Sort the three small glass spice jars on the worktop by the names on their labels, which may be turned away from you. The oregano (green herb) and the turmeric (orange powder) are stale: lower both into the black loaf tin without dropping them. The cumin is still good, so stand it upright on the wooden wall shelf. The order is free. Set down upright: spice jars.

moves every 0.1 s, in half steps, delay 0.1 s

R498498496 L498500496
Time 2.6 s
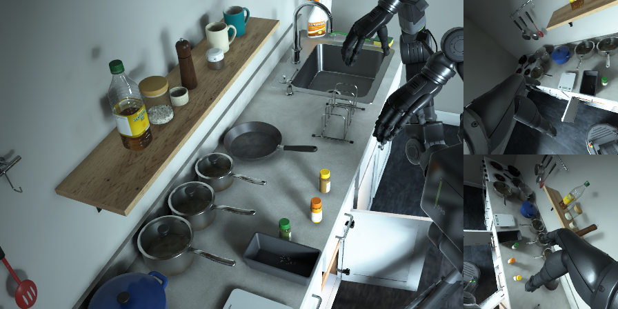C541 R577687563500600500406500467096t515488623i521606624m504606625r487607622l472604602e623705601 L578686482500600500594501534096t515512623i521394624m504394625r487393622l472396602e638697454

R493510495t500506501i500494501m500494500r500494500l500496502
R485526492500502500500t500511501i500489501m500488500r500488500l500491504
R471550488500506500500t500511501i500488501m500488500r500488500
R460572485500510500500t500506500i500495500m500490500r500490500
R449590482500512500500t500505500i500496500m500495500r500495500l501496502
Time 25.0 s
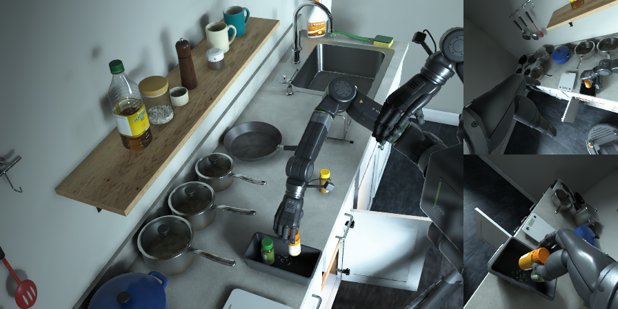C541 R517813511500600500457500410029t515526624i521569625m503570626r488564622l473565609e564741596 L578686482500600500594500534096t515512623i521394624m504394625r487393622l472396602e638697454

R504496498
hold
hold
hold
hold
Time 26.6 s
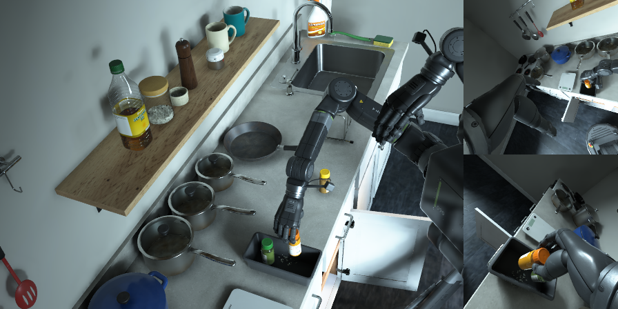C541 R517813510500600500457500410029t515525624i521569625m504569625r488564622l473565609e564741596 L578686482500600500594500534096t515512623i521394624m504394625r487393622l472396602e638697454

hold
hold
hold
hold
hold
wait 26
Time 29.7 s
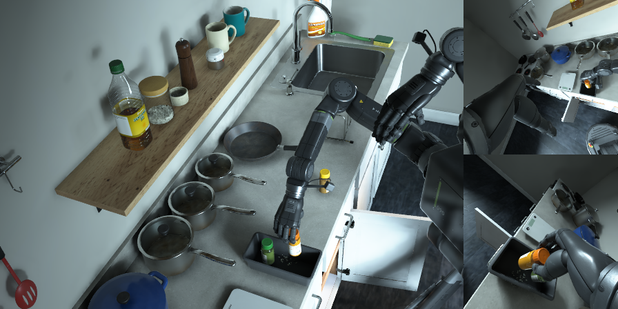C541 R517813510500600500457500410029t515525624i521569625m504569625r488564622l473565609e564741596 L578686482500600500594500534096t515512623i521394624m504394625r487393622l472396602e638697454

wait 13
Ri498485496m502488495
hold
hold
hold
hold
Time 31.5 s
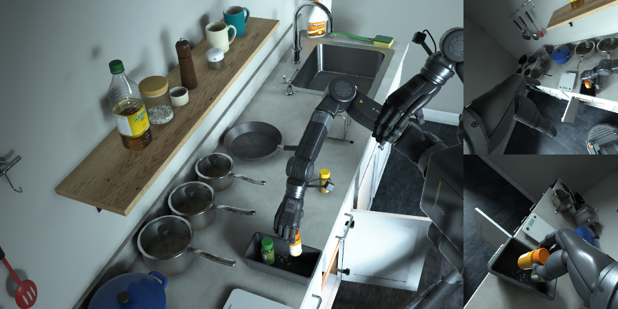C541 R517813510500600500457500410030t515525624i520569625m505569625r488564622l473565609e564741596 L578686482500600500594500534096t515512623i521394624m504394625r487393622l472396602e638697454

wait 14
R502514499
R502532499
R502556499
R502568499
R502572499
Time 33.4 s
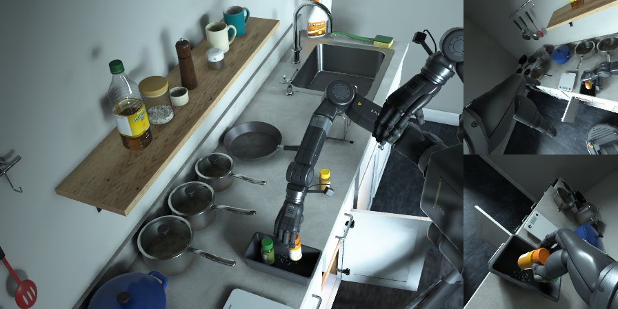C541 R517820511500600500457500410030t515525624i520569625m505569625r488564622l473565609e562743595 L578686482500600500594501534096t515512623i521394624m504394625r487393622l472396602e638697454

R504564498
R504550498
R502536499
R502524499
R502518499
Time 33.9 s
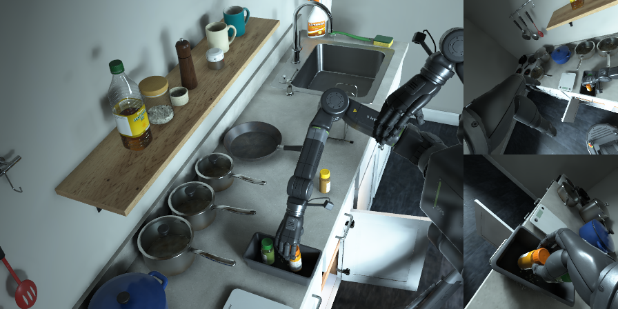C541 R517834511500600500457500410030t515525624i520569625m505569625r488564622l473565609e559747592 L578686482500600500594500534096t515512623i521394624m504394625r487393622l472396602e638697454

hold
hold
hold
hold
hold
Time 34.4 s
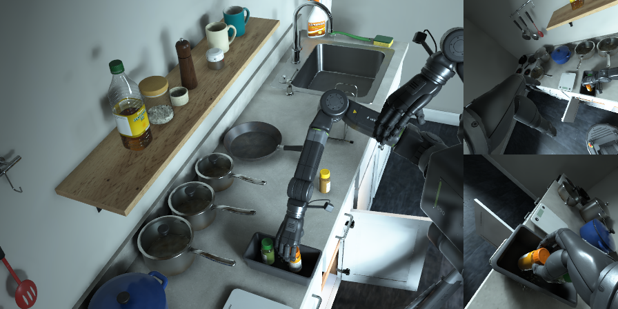C541 R517836511499600500457500410029t515525624i520568625m505569625r488564622l473565609e558748591 L578686482500600500594501534096t515512623i521394624m504394625r487393622l472396602e638697454

hold
hold
Rt501516496i500491498m500493498
R502498499t500504499i500498499m500498499
Rt500499500i500501500m500501500r500501500l500501500
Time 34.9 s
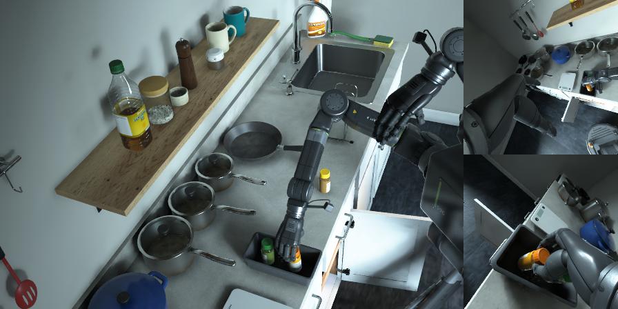C541 R517836511499600500457500410029t515525624i520568625m505569625r488564622l473565609e558748591 L578686482500600500594501534096t515512623i521394624m504394625r487393622l472396602e638697454

Rt500499500i500501500m500502500r500502500l500502500
Rt500499500i500502500m500502500r500503500l500503500
Rt500498500i500502500m500503500r500503500l500503500
Rt500493500i500507500m500506500r500509500l500509500
R504494498t500488500i500512500m500512500r500516500l500518500
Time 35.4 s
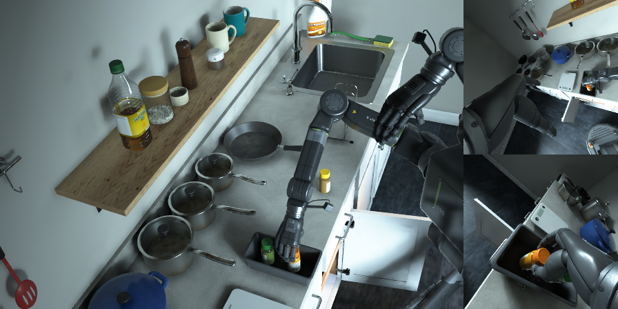C541 R517836511500600500457500410036t515521624i521572625m505572625r488567622l472569610e558748591 L578686482500600500594500534096t515512623i521394624m504394625r487393622l472396602e638697454

R504480498t500484500i500516500m500516500r500515500l500518500
R502460499t500487500i500513500m499513500r500515500l501513499
R502432504r500511499
R505414513502498504500l500504499
R508414541506492511500m500501500
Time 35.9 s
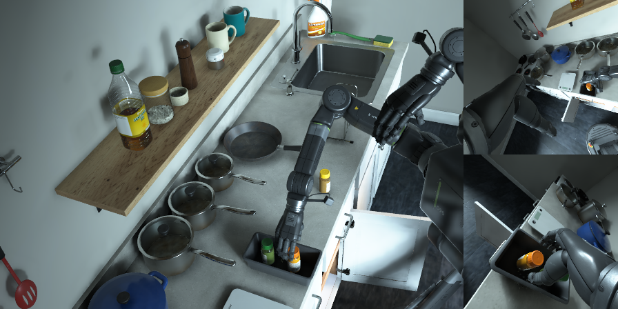C541 R517827511499600500457500410071t515504624i521589625m504589625r488589622l473588609e560746594 L578687482500600500594500534096t515512623i521394624m504394625r487393622l472396602e638697454

R511430571508486519500
R514454599510480524500
R516472610511478528500
R515480612512478530500
R515480612512478530500
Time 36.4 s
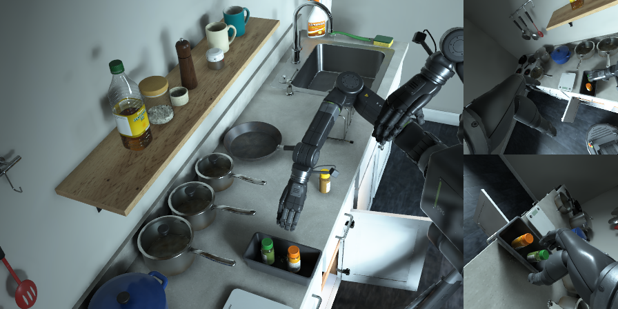C541 R518813532480598505470499405072t515503624i521590625m504590625r488591621l472592608e574747613 L578686482500600500594500534096t515512623i521394624m504394625r487393622l472396602e638697454

R521484611509478529500
R529490609507478530500
R542500604506478533500
R553510599506478533500e615700532
R568520593505478531500e623696500
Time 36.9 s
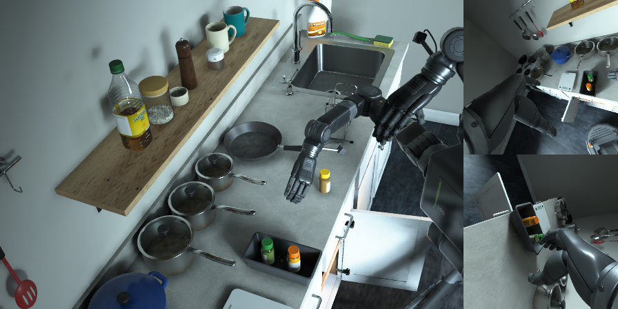C541 R524811559453588504489499401072t515503624i521590625m504590625r488591621l472592608e597776634 L578686482500600500594500534096t515512623i521394624m504394625r487393622l472396602e638697454

R577526588505478531500e633670477
R584532584503478530500e640648457
R585534582503478530500
R585534582500478530500
R584534580497478529500
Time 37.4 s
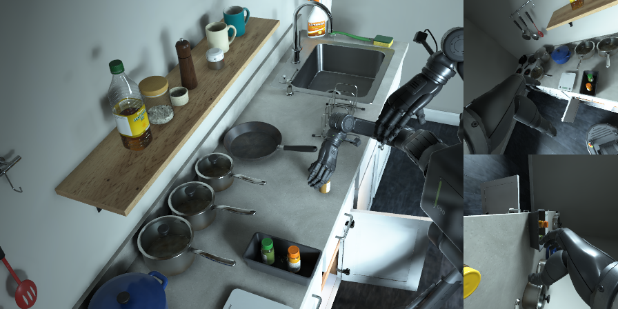C541 R543817580431572494509500400072t515503624i521590625m504590625r488591621l472592608e630817628 L579686482499600500594501534096t515512623i521394624m504394625r487393622l472396602e639697453

R583534583497478529500
R580532582497478529500
R577530577494480528500
R570528571494480526500
R558522557495484521500
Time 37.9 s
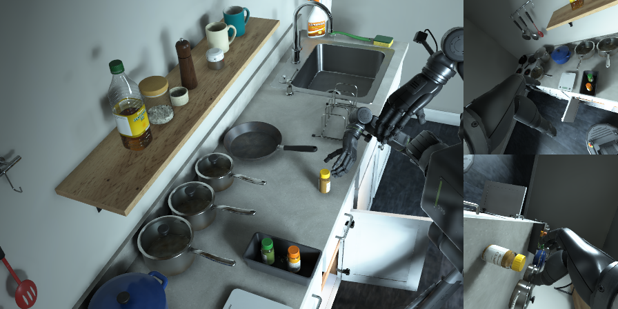C541 R564825601417549475529500404072t515503624i521590625m504590625r488591621l472592608e655833608 L579686482499600500594501534096t515512623i521394624m504394625r487393622l472396602e638697454

R541516542496490514500
R521508523498494505500
hold
hold
hold
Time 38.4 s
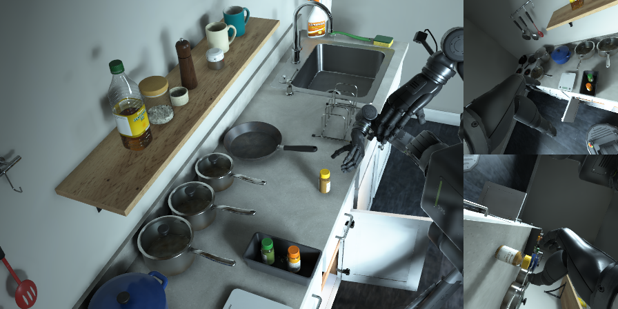C541 R570827607415543470534500406072t515503624i521590625m504590625r488591621l472592608e657834606 L578686482499600500594501534096t515512623i521394624m504394625r487393622l472396602e638697454

hold
hold
hold
R497498499
R495498498
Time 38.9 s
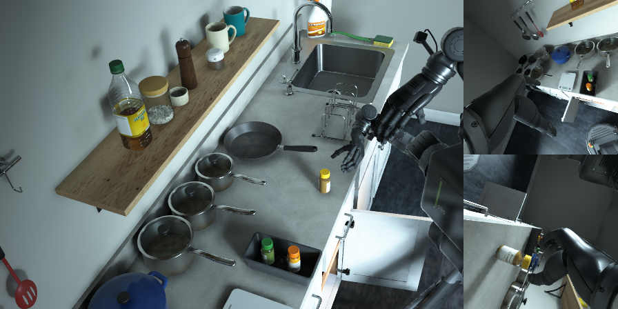C541 R570827607415544470534500406072t515503624i521590625m504590625r488591621l472592608e657833607 L579686482499600500594501534096t515512623i521394624m504394625r487393622l472396602e638697454

hold
hold
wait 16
R490510494t500503500i500498500m500498500r500498500l500496501
R481522490t500506500i500494500m500495500r500494500l500493501
R467540486t500506500l500493501
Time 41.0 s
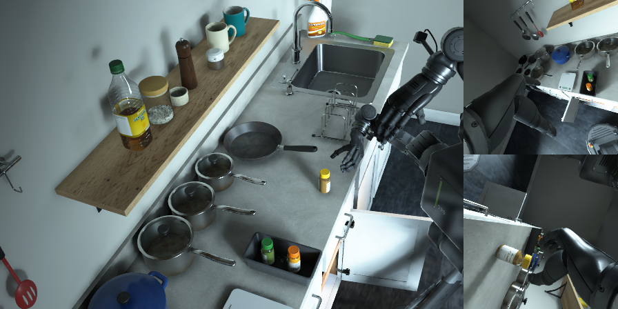C541 R569828607415544470534500406071t515504624i521590625m504590625r488591621l472591608e657834607 L579686482499600500594501534096t515512623i521394624m504394625r487393622l472396602e638697454

R458550481t500506500i500494500m500495500r500495500l500495500e484514491
R453558480t500505500i500496500m500495500r500495500l500498500e479516491
R454556482t500504500m500499500e479516491
R462546484t501513499i500493500m500497500
R473534487t500503500i500498500m500499500
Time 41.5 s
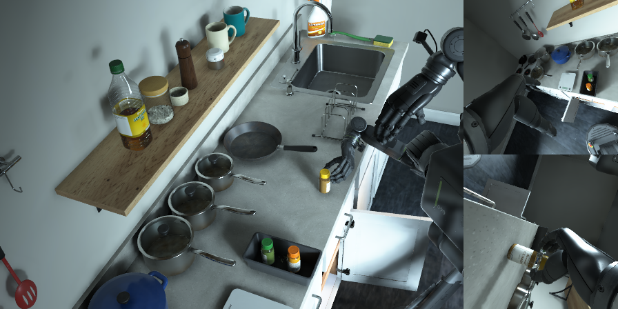C541 R559840603415544470534500406055t515512624i521582625m504582625r488582621l472583609e652838604 L578686482499600500594501534096t515512623i521394624m504394625r487393622l472396602e638697453

R485516492t500498500i500501500m500498500
Rt500494501
hold
R501498497
hold
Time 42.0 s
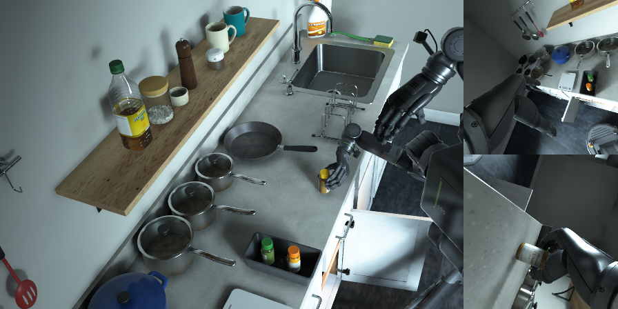C541 R555845602415544470534500406053t515513625i521581625m504581625r488582621l472583609e650839603 L579686482499600500594501534096t515512623i521394624m504394625r487393622l472396602e638697454

hold
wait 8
Rt500504500i500496500m500496500r500496500l500496500
Rt500505500i500495500m500495500r500495500l500495500
Rm500495500r500495500
Rt500505500i500495500m500495500r500495500l500495500
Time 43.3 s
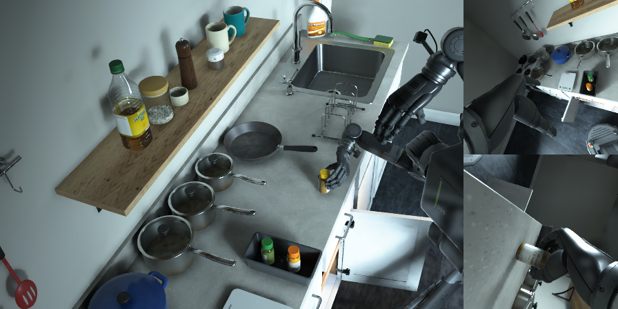C541 R556845602415544470534500406048t515515625i521578625m504578625r488579621l472580609e650839603 L578686482499600500594501534096t515512623i521394624m504394625r487393622l472396602e638697454

Rt500505500i500495500m500495500r500495500l500495500
Rm500495500r500495500l500495500
Rt500502499i500499500m500499500r500495500l500495500
Rt501513497i500494499m500497499
Rt502524494i500489498m500495498
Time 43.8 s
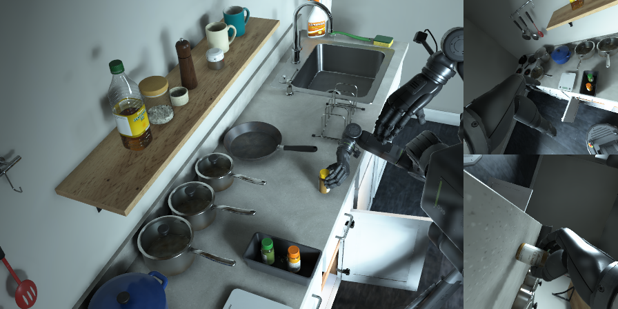C541 R556845602415544470534500406040t515518625i521574625m504573626r488571621l472573609e650839603 L578686482499600500594501534096t515512623i521394624m504394625r487393622l472396602e638697454

Rt502529492i500485497m500492498
R499492498500502500500m500492497r500496499
R498476496500504500500t501527492i500483496m500490497l501498500
R498454496500508500500
R498426496500512500500
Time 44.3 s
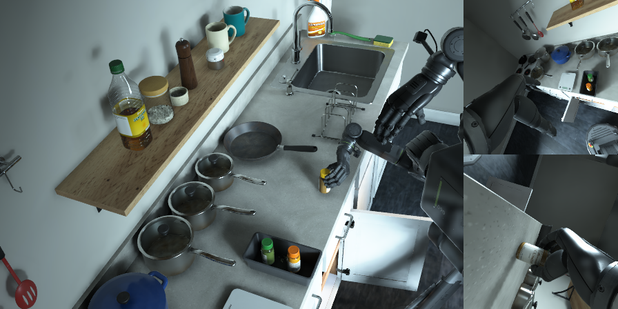C541 R555844602415544471532500405037t516522624i521574626m504573625r487569621l472571609e650839603 L578686482499600500594501534096t515512623i521394624m504394625r487393622l472396602e638697454

R497404495500516500500l500499500
R493390495501518502500
R486384494501518502500
R478382496500520500500
R471382497500520500500e467462554
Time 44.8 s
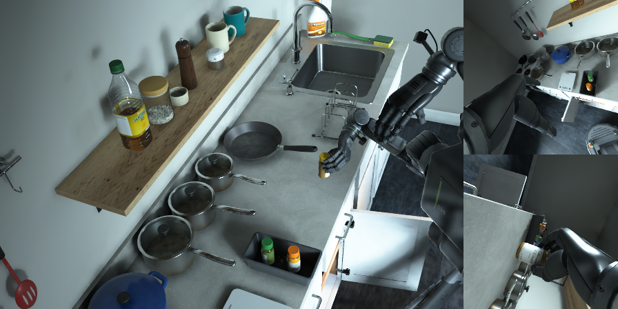C541 R554818602412544484518501402037t516522624i521574625m504573625r487569621l473570609e647834611 L579686482499600500594501534096t515512623i521394624m504394625r487393622l472396602e638697454

R465386498498520501500e460456557
R458388498499520503500e452450559
R452392499501520502500
R447392499500520500500
R443394499500520500500
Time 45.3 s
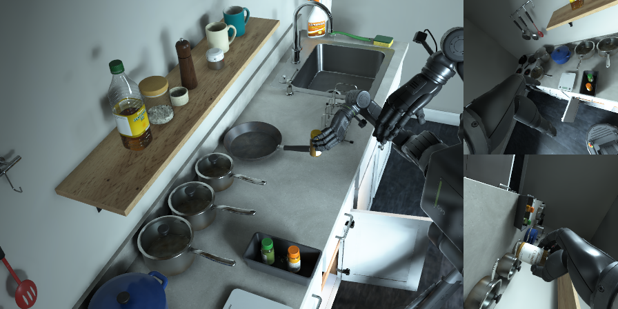C541 R545793603410544498503500400037t516522624i521574625m504573625r487569621l472570609e638824623 L578686482499600500594501534096t515512623i521394624m504394625r487393622l472396602e638697454

R438398499499520503500t499527492l500499500
R436400500501520502500
R436400500500520500500
R436398500500520500500e435404528
R436398500501520502500
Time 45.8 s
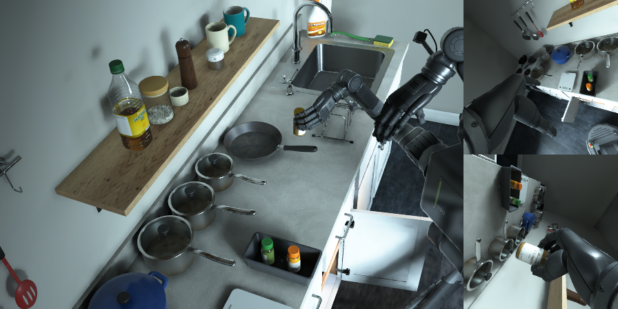C541 R531769604411544513486500401037t516522624i521574625m504573625r487569621l472570609e620804634 L578686482499600500594501534096t515512623i521394624m504394625r487393622l472396602e638697454

R436400500501520502500
R436400500501520502500
R436398500501520502500
R436400500501520502500
R436400500501520502500
